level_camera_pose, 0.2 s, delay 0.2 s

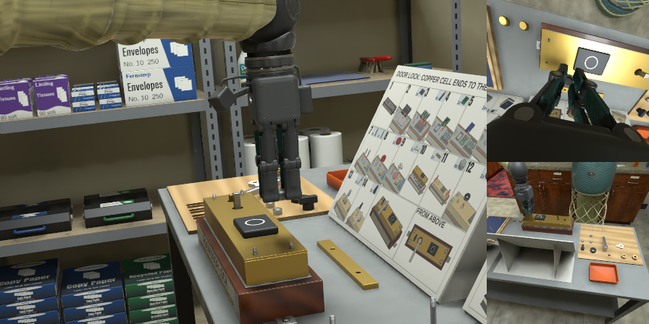R 29 228 893, 1 100 0, -14 0 99, 13. Camera 381, -2 21 98, 100 8 0
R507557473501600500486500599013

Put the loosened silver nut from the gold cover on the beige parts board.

R504555495500600500531500595010
